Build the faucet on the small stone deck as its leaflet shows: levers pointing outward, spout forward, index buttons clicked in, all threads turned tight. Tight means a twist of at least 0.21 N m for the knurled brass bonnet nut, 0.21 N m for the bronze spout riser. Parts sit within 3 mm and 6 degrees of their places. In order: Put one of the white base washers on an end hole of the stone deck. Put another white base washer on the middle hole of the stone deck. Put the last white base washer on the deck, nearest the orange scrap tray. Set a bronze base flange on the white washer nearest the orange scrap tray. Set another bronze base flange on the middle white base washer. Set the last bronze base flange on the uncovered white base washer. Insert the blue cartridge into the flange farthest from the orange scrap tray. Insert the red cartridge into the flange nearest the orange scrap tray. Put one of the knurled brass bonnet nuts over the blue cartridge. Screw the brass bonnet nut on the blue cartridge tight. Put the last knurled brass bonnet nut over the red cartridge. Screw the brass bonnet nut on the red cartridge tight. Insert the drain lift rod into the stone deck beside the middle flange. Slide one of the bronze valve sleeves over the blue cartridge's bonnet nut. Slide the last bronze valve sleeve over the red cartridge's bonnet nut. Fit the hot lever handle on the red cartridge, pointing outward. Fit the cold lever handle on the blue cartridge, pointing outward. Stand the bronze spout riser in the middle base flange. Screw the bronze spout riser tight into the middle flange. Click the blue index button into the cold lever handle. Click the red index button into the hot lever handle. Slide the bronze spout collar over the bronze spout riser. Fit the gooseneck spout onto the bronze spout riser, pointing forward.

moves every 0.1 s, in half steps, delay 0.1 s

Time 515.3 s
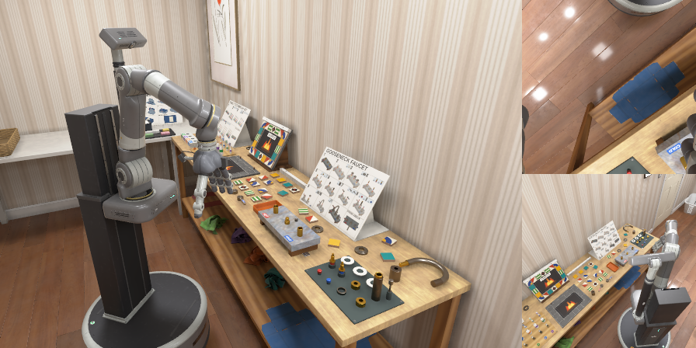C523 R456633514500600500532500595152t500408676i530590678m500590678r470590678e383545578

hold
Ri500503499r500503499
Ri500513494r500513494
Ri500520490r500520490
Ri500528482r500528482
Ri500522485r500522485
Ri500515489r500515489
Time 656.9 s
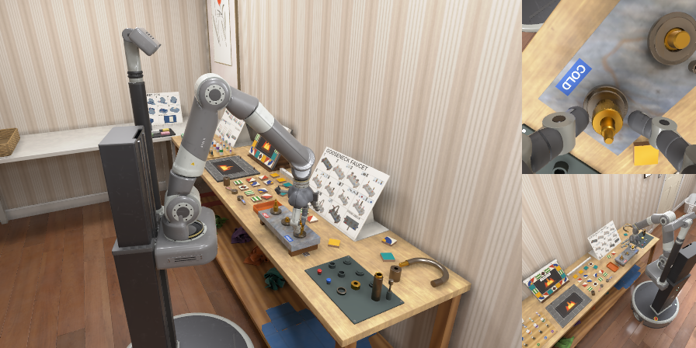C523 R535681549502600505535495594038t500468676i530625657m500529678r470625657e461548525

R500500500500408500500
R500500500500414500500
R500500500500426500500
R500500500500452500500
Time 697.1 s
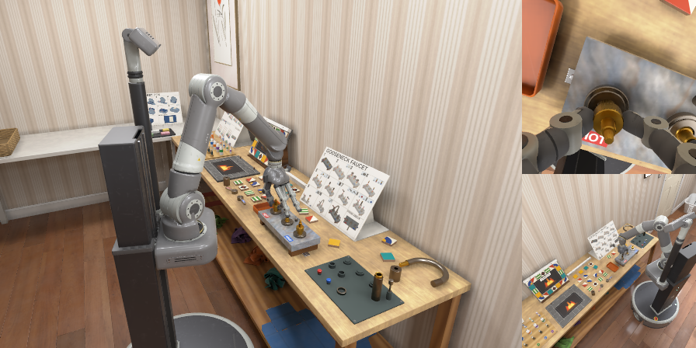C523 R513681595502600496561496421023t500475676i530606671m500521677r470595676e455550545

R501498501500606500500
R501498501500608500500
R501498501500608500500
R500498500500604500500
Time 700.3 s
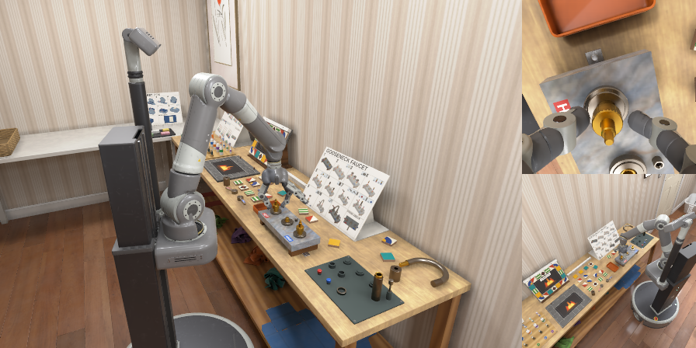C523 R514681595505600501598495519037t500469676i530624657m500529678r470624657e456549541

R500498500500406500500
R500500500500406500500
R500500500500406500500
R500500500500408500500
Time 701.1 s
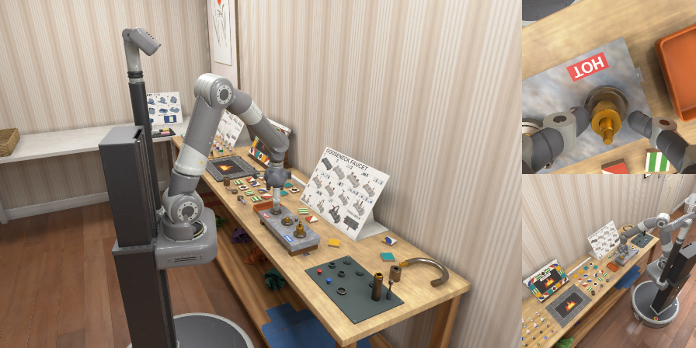C523 R513681595500600504492496600037t500469676i530624657m500529678r470624657e461549536

R500500500500402500500
R500500500500402500500
R499500499500402500500
R500500500500402500500
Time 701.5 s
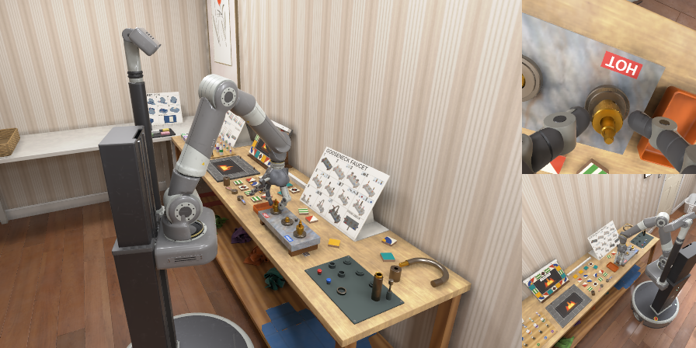C523 R513681595497600503426496567037t500469676i530624657m500529678r470624657e465550534

R500500500500400500500
R500500500500412500500e513504498
R499500499499428501500
R500500500499456501500
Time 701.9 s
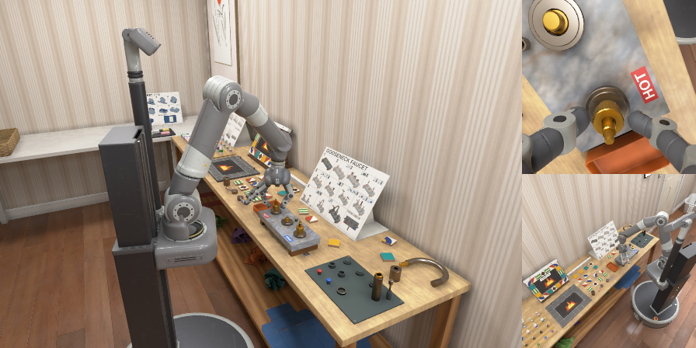C523 R513681595495600500400495503037t500469676i530624657m500529678r470624657e468551533

R501500499500486500500
hold
hold
R500500500500502500500t500502500m500497500
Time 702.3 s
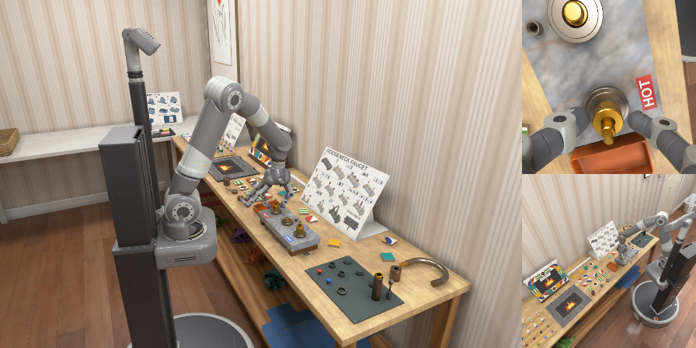C523 R513681595495600499401495490037t500469676i530624657m500529678r470624657e469552533

R500500500500504500500t500505500m500495500
R500500500500506500500m500495500
R500500500500506500500t500505500m500495500
R500500500500508500500t500499500m500495500
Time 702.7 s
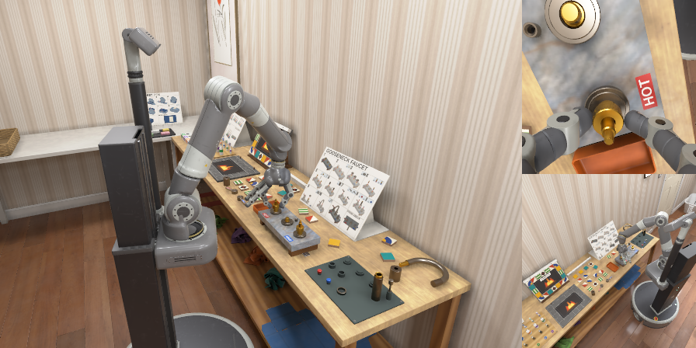C523 R513681595495600499400495493029t500472676i530624657m500525678r470624657e469552533

R500500500500516500500t500499500m500495500
R500500500500536500500t500506498i500499500m500492497
R500500500500558500500t500518494i500495504m500476490r500494505
R500500500500578500500t500528489i500493506m500462480r500493506
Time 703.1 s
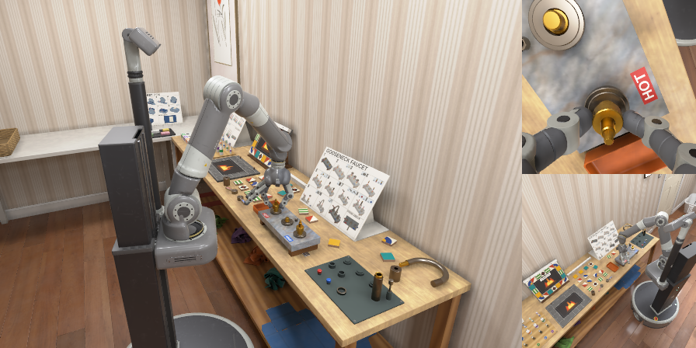C523 R513681595495600500401495514025t500473676i530623658m500522678r470624657e469552533

R500498500500594500500t500530487i500492506m500458477r500492506
R499498501500600500500i500492506m500457476r500492506
R499498501500598500500i500492506r500492506
R500498500500598500500t500529487i500492505m500458477r500492505
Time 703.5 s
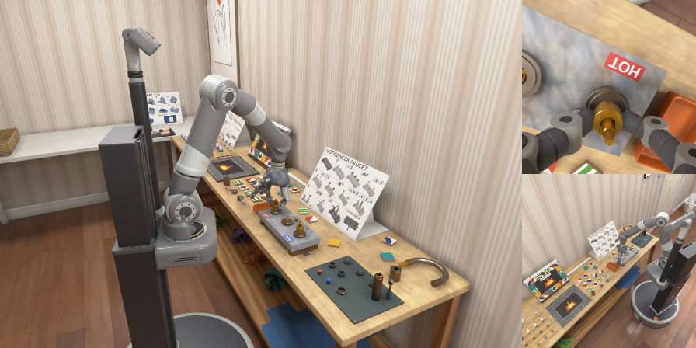C523 R513681595497600503435495576022t500475675i530614665m500521677r470615665e465551535

R500498500500598500500i500492505r500492505
R499498501500596500500i500492505r500492505
R501498501500594500500i500492505r500492505
R501498501501592499500i500492505r500492505
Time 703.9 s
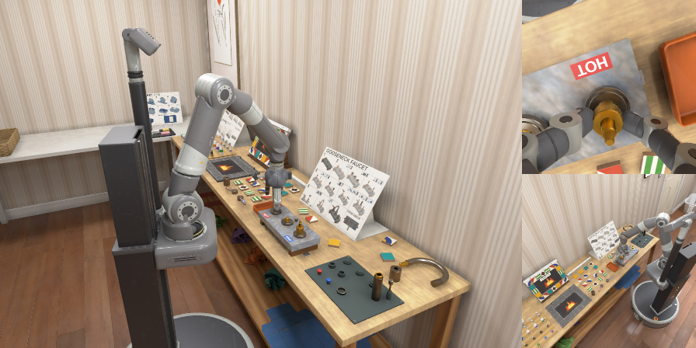C523 R514681595500600505504495600022t500475675i530605671m500520677r470605671e462550536

R501498501501592499500i500492504r500492504
R501498501500594500500
R501498501500594500500
R501498501500594500500i500498501r500497501
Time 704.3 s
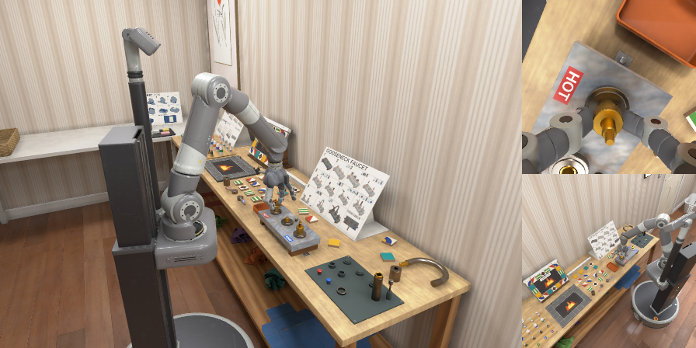C523 R514681595503600504569495572022t500475675i530596676m500520677r470597676e459549538

R501498501500592500500
R501498501500592500500
R501498501499596499500
R501498501499598499500
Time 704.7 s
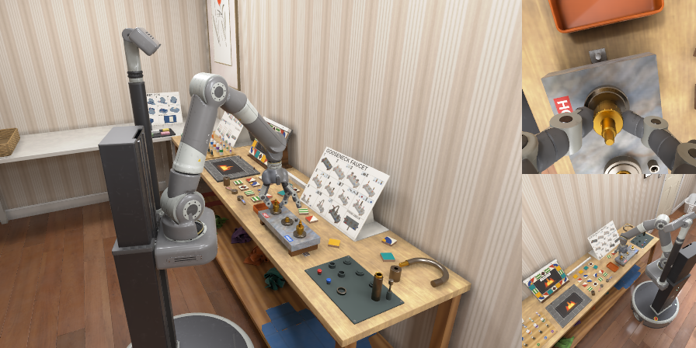C523 R514681595504600501600496509022t500475675i530595676m500520677r470594676e457549541

R501498501500598500500
R501498501500598500500
R501498501500598500500
R500498500500600500500
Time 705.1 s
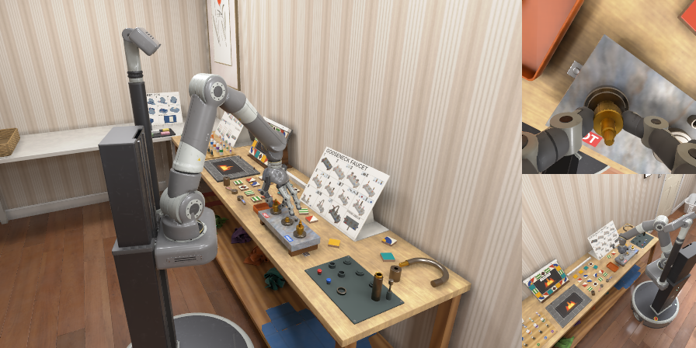C523 R514682595503600497578496438022t500475675i530595676m500521677r470594676e456550544

R500498500499594499500
R500498500499584499500
R500498500500566500500
R500498500500546500500
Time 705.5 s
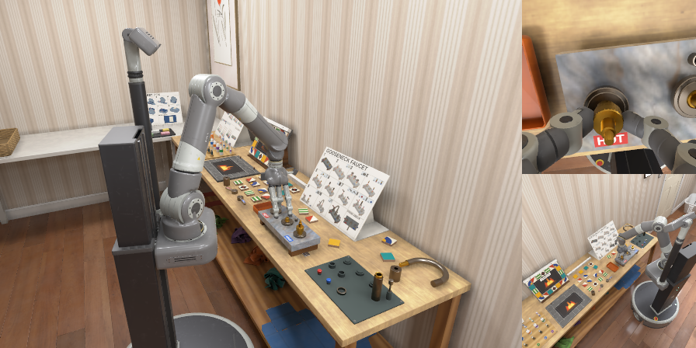C523 R513682595501600495522495403022t500475675i530595676m500521677r470594676e455550548

R500498500500526500500
hold
hold
hold
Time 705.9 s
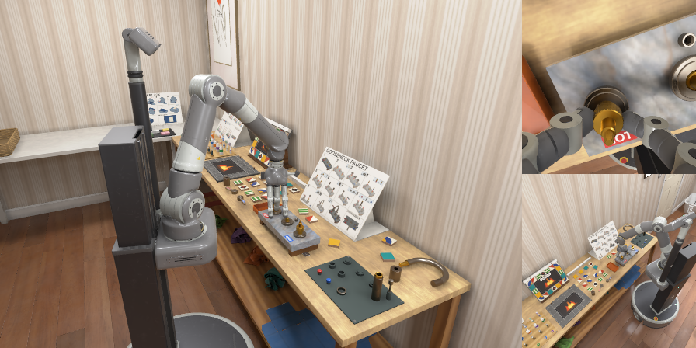C523 R513682595500600495506495400022t500475675i530595676m500521677r470594676e454551548

hold
hold
R500496500
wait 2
R500496500500516500500
R500496500500530500500
R500496500500534500500
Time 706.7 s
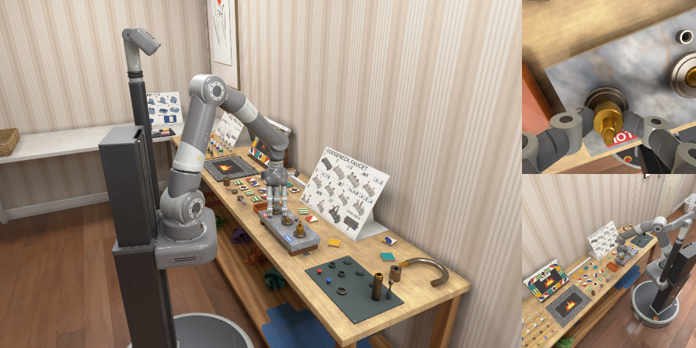C523 R513681595499600495499495400023t500475675i530595676m500521678r470594676e454551549

R500496500501532499500
R500496500501520499500
R501496499500508500500
R503496500
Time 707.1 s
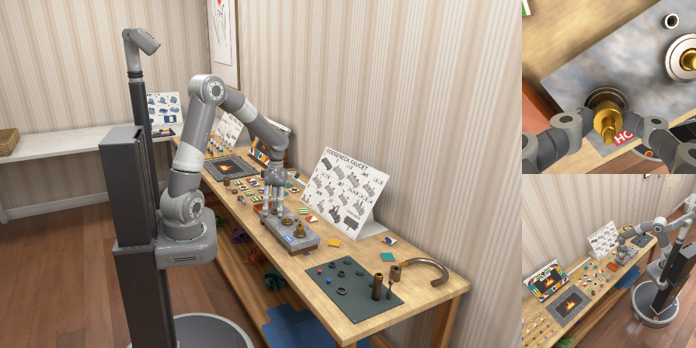C523 R513681595499600496482496402023t500475675i530595676m500521678r470594676e454551549

hold
R503496500500504500500
R503496500500516500500
R503496500501528499500
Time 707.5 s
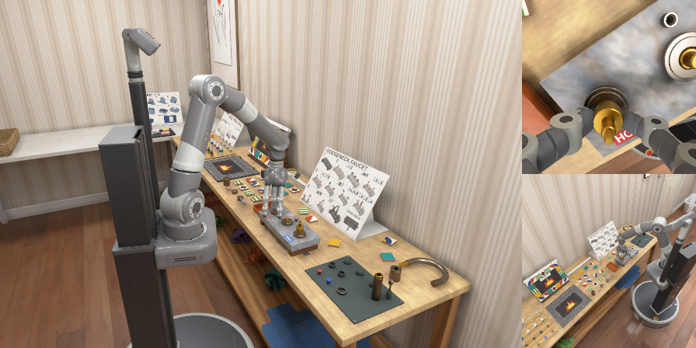C523 R513681595498600495479495402023t500475675i530595676m500521678r470594676e454551549

R504496498501532499500
R504496498500530500500
R506496497499520499500
hold
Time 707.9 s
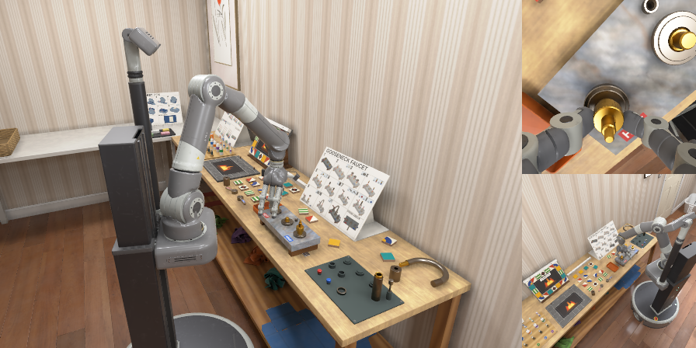C523 R513681595498600496460495409022t500475675i530595676m500521678r470594676e454551550

hold
R504498498500516500500
R504498498500528500500
R501498499500532500500
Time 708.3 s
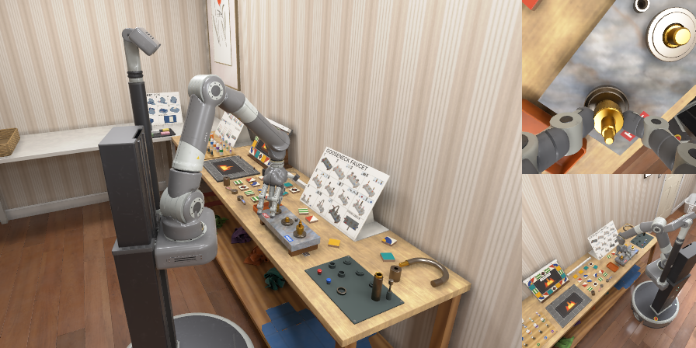C523 R513681595497600496452495413022t500475675i530595676m500521678r470594676e454551550

R501498499500532500500
R503498497500520500500
hold
hold
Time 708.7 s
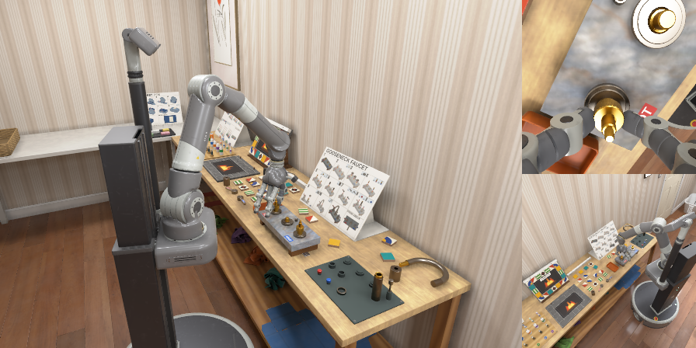C523 R513681595497600497438495422022t500476675i530595676m500521678r470594676e453551551

R505498494499516499500
R505496494499530499500
R505498494500534500500
R505498494500532500500
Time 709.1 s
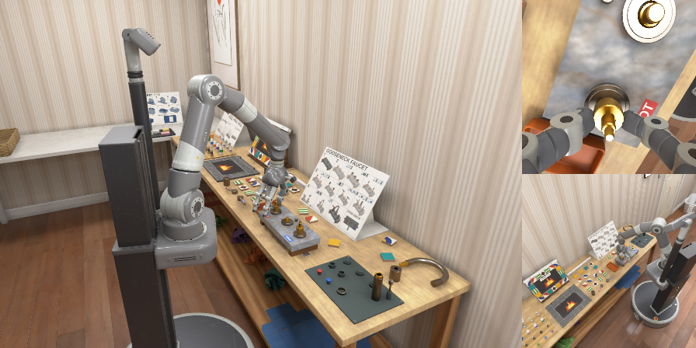C523 R513681596496600497428495431022t500476675i530595676m500521678r470594676e453551551

R507498493499520499500
hold
hold
Rt500522491m500468484
Rt500507498m500488496
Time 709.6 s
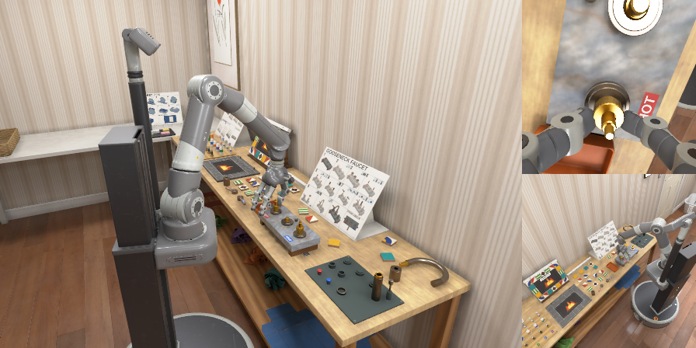C523 R512681596496600497421495439021t500476675i530595676m500520677r470594676e452551552

Rt500499500m500501500
Rt500498500m500502500
Rt500497500m500502500
R503500494t500497499m500502499
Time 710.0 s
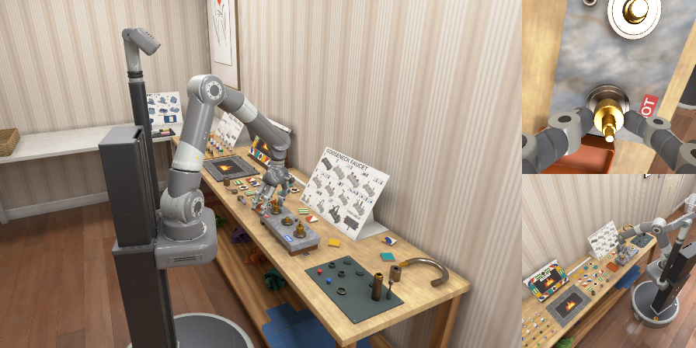C523 R513681595496600497420495440027t500473675i530595676m500524678r470594676e452551552

Rt500494500i500514492m500506500r500515492
Ri500517491m500506500r500520489
R499500501t500497500i500517490m500504500r500522487
Rt500499501i500516489r500517488
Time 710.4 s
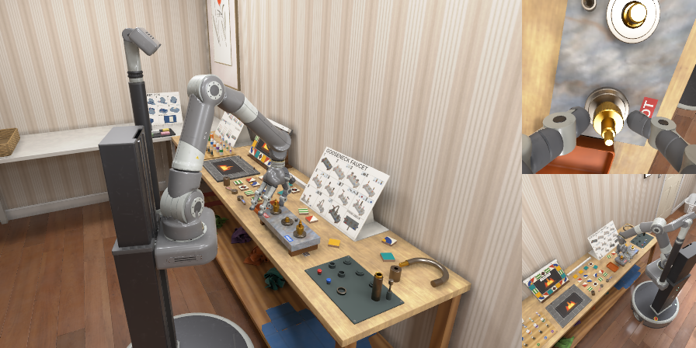C523 R514681595496600497420495440037t500469675i530609669m500529678r470609669e453551551

R500500500i500512490r500511491
Ri500510492r500507494
R500494500i500506495
R500470500r500502498
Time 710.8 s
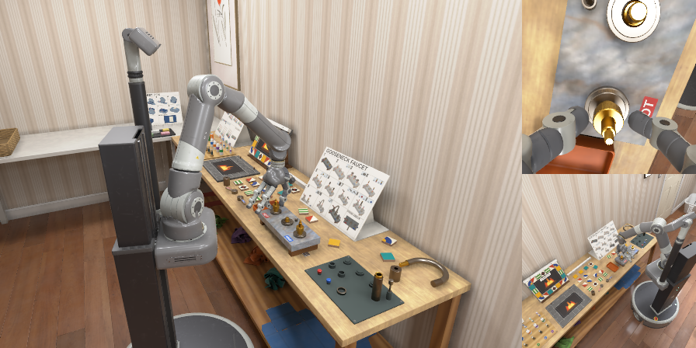C523 R513681595496600497420495440038t500468676i530623659m500529678r470623658e453551552

R501442496r500501499
R511428483
R524432465500498500500
R543454441500496500500
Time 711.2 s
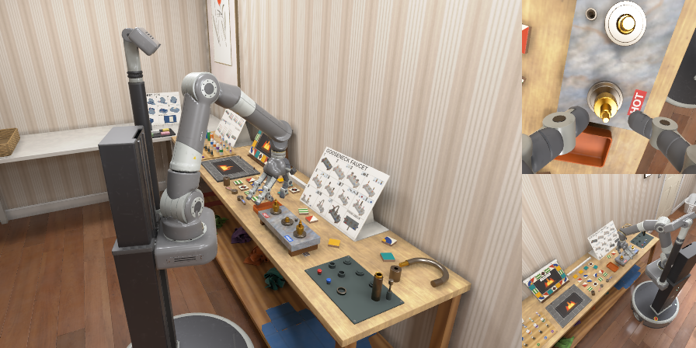C523 R515668592497600497420496440038t500468676i530625657m500529678r470624657e449549546

R554476422499494501500
R560486416499494501500
R558486415500494500500
R558486415500494500500
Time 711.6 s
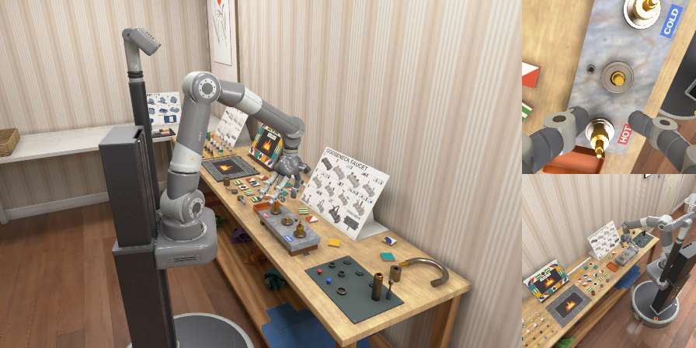C523 R527663576496600497423495436038t500468676i530625657m500529678r470624657e451547540

R558486415500494500500
R560490416497494500500
R560492416499494499500
R558496415500494500500
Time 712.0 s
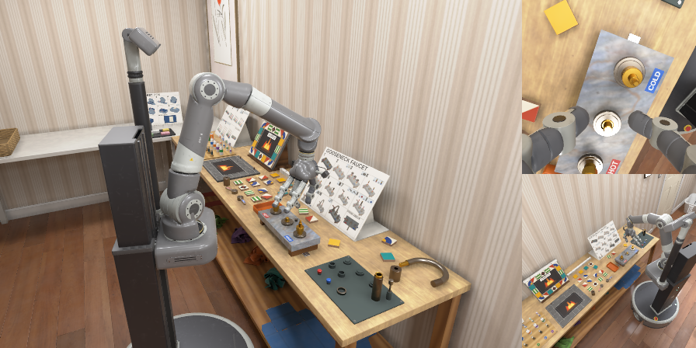C523 R540660557496600497426495432038t500468676i530625657m500529678r470624657e455548538

R560498414500494500500
R560500414499494499500
R558500415499494499500
R558500415499494499500e548522503
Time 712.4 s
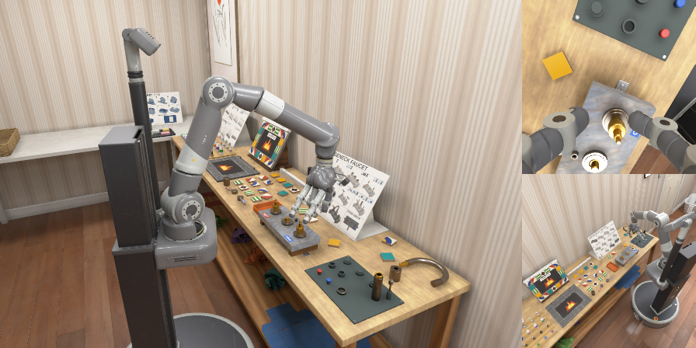C523 R553659538496600497430495429038t500468676i530625657m500529678r470624657e464551537

R560500416500494500500
R558502418500494500500
R560506414499494499500
R558512415499494499500
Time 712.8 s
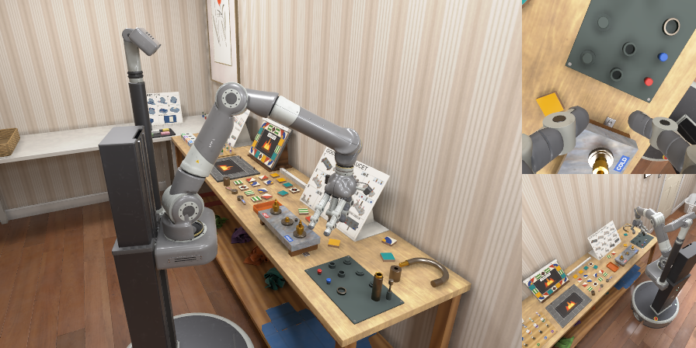C523 R566660519496600496434494425038t500468676i530625657m500529678r470624657e476556537

R557516417499494499500
R558522418500494497500
R558526418501494499500
R557530419500494500500
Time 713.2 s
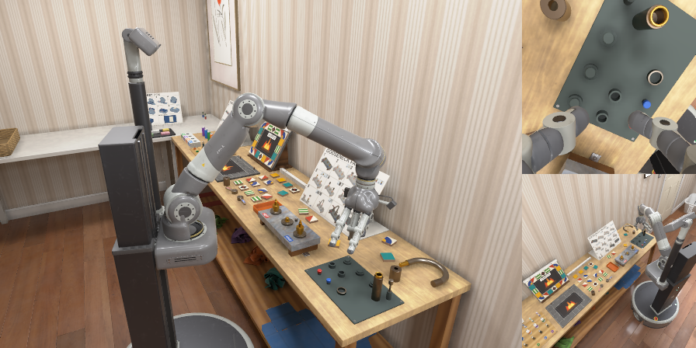C523 R579664500496600496437494422038t500468676i530625657m500529678r470624657e490564531

R554534420499494499500
R556534421
R554532422500496497500
R546528434500494497500
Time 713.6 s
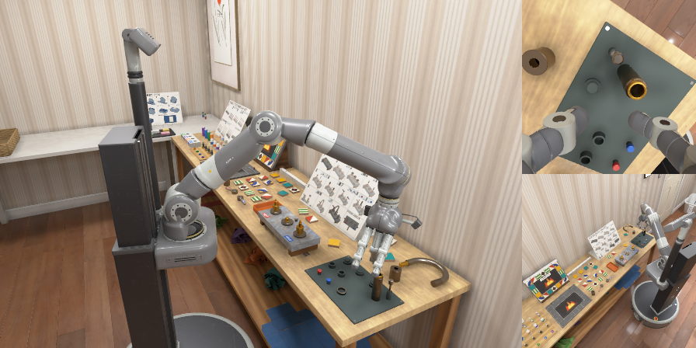C523 R592671482496600496441494420038t500468676i530625657m500529678r470624657e504577522

R533522452
R519510476499498499500
hold
hold
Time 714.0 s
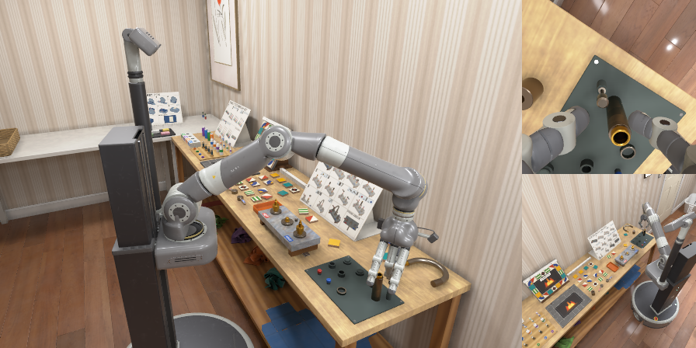C523 R598675473496600495443494418038t500468676i530625657m500529678r470624657e512586515

hold
R503512503t500505500m500496500
R506524505
R504538504m500496501
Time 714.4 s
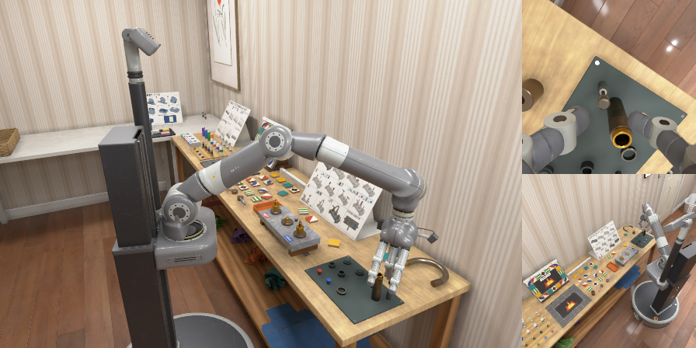C523 R598677474496600495443494418035t500470676i530625657m500528678r470624657e512587515

R501544501t500507498i500499501m500490498r500498502
R500540500t500501500i500500499m500499500r500501500
R500528500
R500512500m500503501
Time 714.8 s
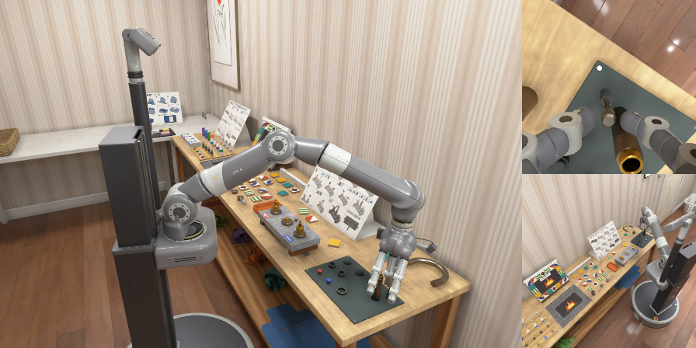C523 R599685474496600495443494418024t500475675i530623659m500522677r470625657e514590515

Ri500505496
Ri500505496
hold
Rt500504500i500502498m500496500
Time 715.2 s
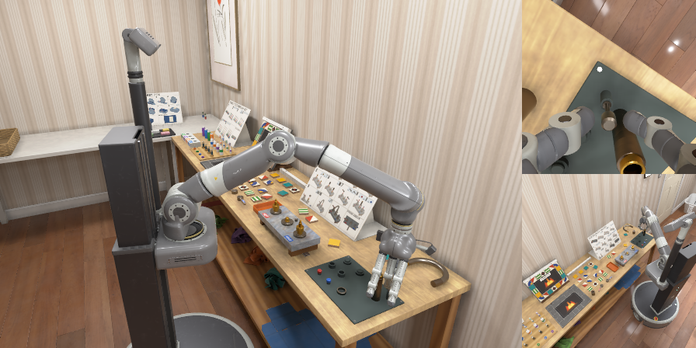C523 R599686474496600495443494418028t500474676i530624658m500524678r470623658e514590515

Rt500505500m500495500
Rt500505500m500495500
Rt500505500m500495500
Rt500505500m500495500
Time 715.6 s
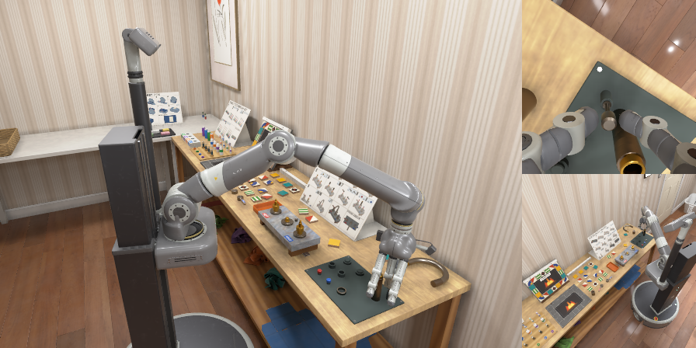C523 R599686474496600495443494418019t500478676i530624657m500520678r470623658e514590515

Rt500505500m500495500
Rt500505500m500495500
Rt500502499m500497499r500501499
Rt500505498i500496504m500491496r500499501
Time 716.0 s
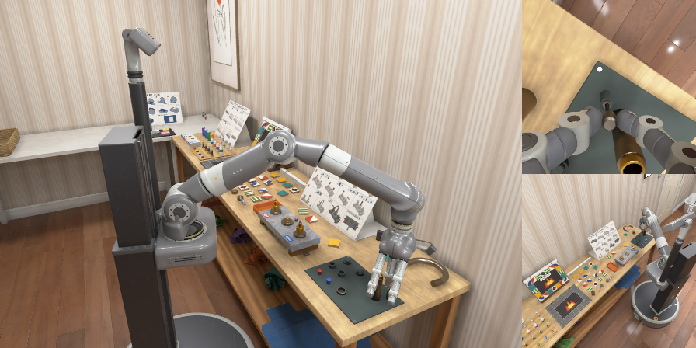C523 R599686474496600495443494418012t500482676i530624657m500517679r470623658e514590515

Rt500508496i500493506m500486493r500495504
Rt500509496i500493506m500485494r500491507
R500492500t500510496i500492506r500491507
R500482500i500492506r500492506
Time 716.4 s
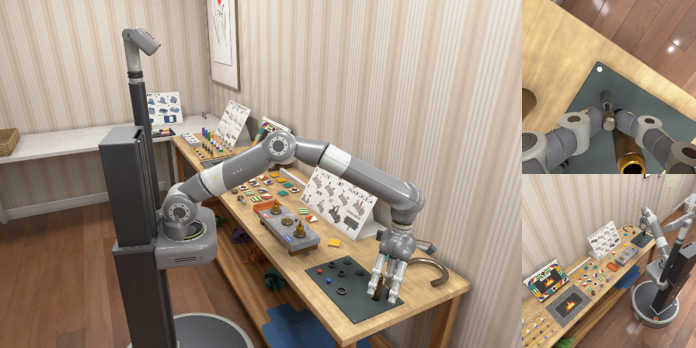C523 R599686474496600495443494418010t500482676i530618663m500515678r470617664e514590515

R500462500i500492506r500492505
R496446504i500492505r500492505
R480442531i500492505r500492505
R463446558i500493504r500492505
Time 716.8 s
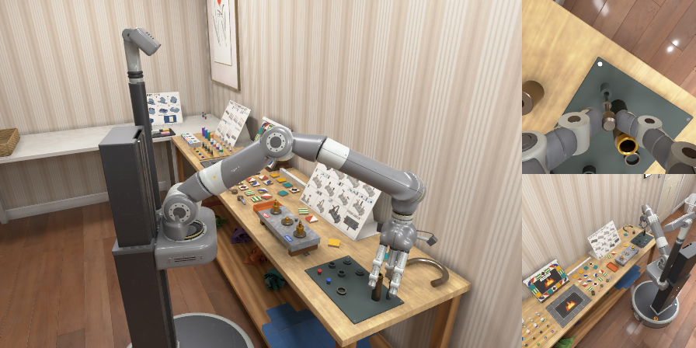C523 R598677475497600495443494418010t500482676i530608670m500515678r470607670e512587516

R453454576i500493504
R447464582
R445472588i500495503
R443476589
